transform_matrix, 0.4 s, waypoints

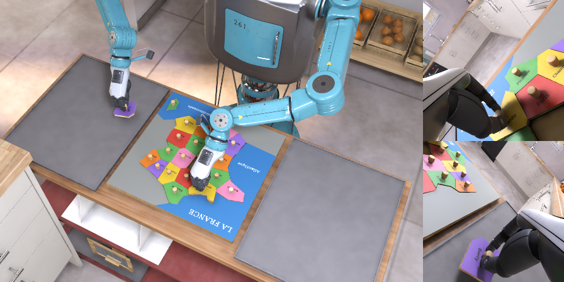R 477 -293 68, 0 1 -100, 98 22 0, 2, tips 15 34 125, 16 57 126, 6 44 63. L 618 65 47, 8 10 -99, -99 9 -8, 3, tips 15 -33 124, 16 -57 125, 6 -44 63. Base. Camera 1258 395 1281, -52 -25 -81, -45 90 1
right matrix: -0.218 0.976 -0.004 0.477 0.976 0.218 0.007 -0.293 0.008 -0.002 -1.000 0.068; gripper: 0.002; thumb: 0.015 0.034 0.125; index: 0.016 0.057 0.126; middle: 0.006 0.044 0.063
left matrix: -0.082 -0.993 0.085 0.618 -0.990 0.090 0.104 0.065 -0.111 -0.076 -0.991 0.047; gripper: 0.003; thumb: 0.015 -0.033 0.124; index: 0.016 -0.057 0.125; middle: 0.006 -0.044 0.063
base: 0.000 0.000 0.000

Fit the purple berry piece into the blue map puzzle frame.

right matrix: -0.218 0.976 -0.004 0.477 0.976 0.218 0.007 -0.293 0.007 -0.002 -1.000 0.068; gripper: 0.000; thumb: 0.016 0.044 0.122; index: 0.018 0.048 0.123; middle: 0.006 0.045 0.063
left matrix: -0.087 -0.996 0.019 0.620 -0.995 0.088 0.037 0.066 -0.038 -0.016 -0.999 0.041; gripper: 0.000; thumb: 0.016 -0.040 0.122; index: 0.017 -0.051 0.123
